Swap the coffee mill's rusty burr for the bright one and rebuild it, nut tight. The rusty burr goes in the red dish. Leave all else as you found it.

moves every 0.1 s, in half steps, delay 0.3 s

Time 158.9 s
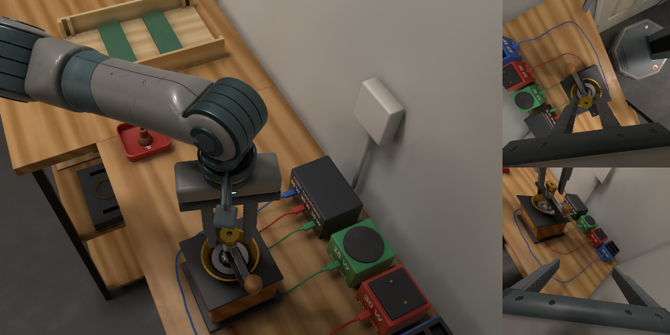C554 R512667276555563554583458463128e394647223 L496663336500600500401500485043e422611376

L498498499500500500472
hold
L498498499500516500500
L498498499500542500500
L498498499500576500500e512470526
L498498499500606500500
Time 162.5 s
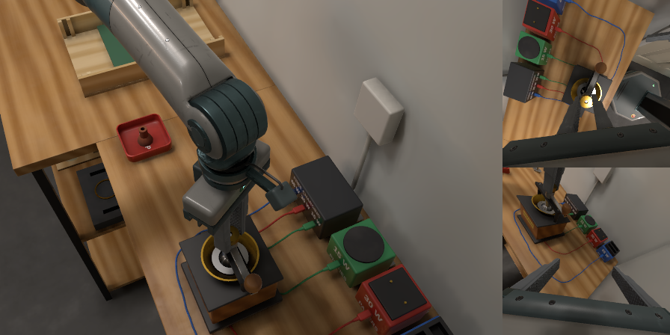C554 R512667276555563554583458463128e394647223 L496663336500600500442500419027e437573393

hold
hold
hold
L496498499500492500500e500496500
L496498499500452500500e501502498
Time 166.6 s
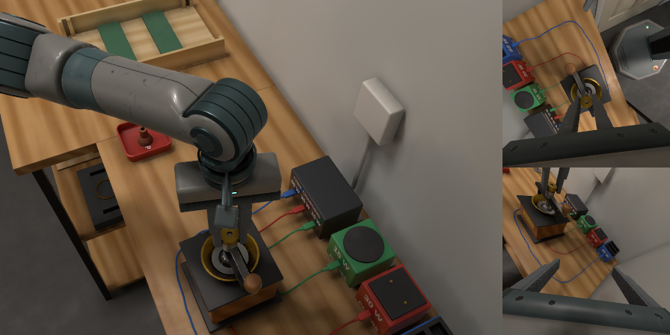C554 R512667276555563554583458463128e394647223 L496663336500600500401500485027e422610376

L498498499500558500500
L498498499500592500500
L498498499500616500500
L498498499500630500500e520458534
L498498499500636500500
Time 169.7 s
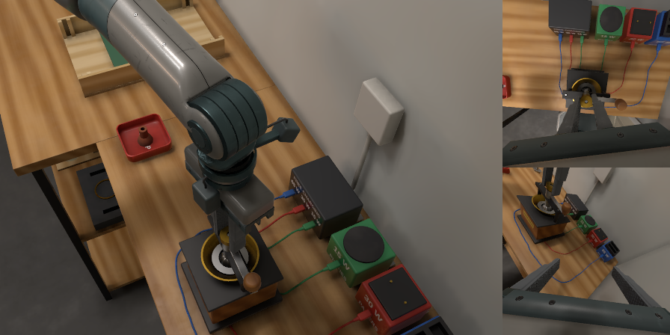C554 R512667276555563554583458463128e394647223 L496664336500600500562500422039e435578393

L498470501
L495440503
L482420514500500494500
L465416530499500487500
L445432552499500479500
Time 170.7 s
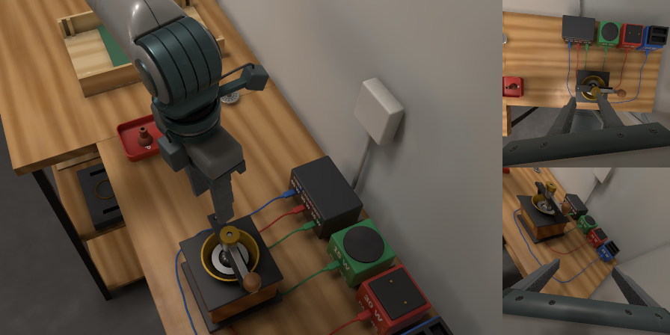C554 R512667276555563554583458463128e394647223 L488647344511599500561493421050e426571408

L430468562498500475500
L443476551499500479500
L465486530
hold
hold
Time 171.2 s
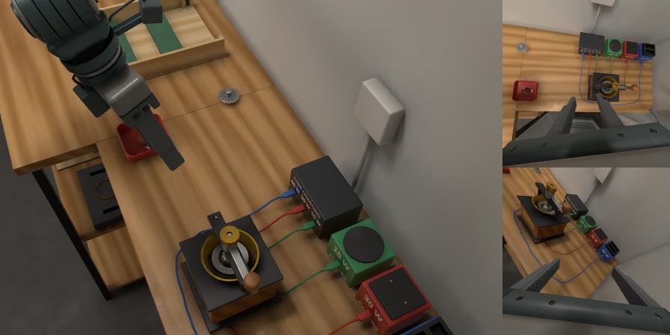C554 R512667276555563554583458464128e394647223 L471639360534594500558479421050e401568430

L499498496500500500500
hold
hold
hold
hold
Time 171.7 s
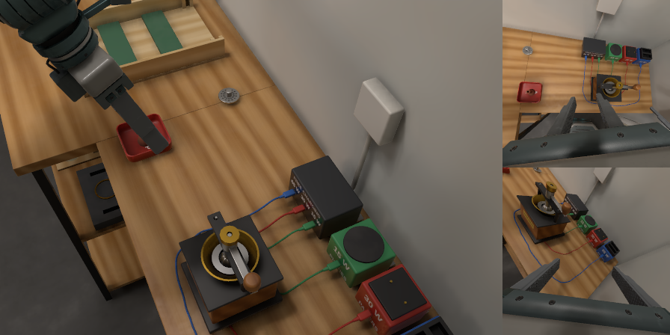C554 R512667276555563554583458463128e394647223 L467638364539592499556476421050e393567434

hold
hold
hold
hold
hold
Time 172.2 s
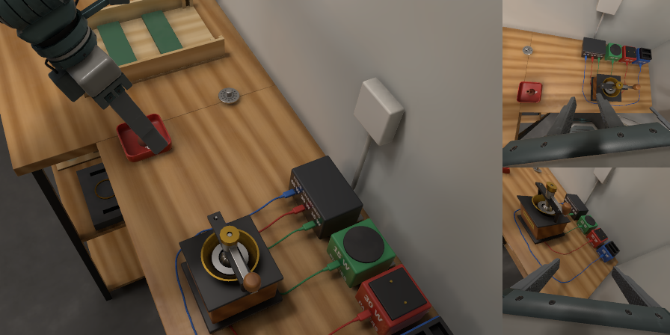C554 R512667276555563554583458464128e394647223 L467638364539592499556475421050e393567434

hold
hold
hold
hold
hold
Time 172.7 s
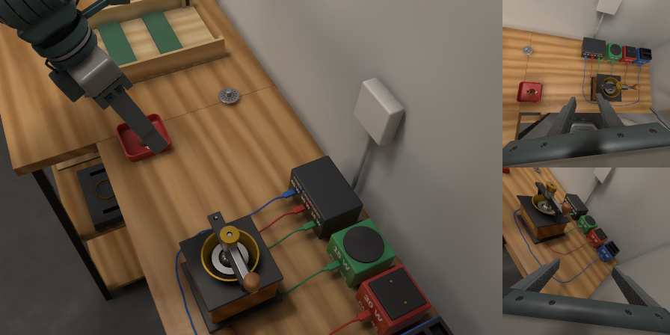C554 R512667276555563554583458463128e394647223 L467638364539592499556476421050e393567434

done
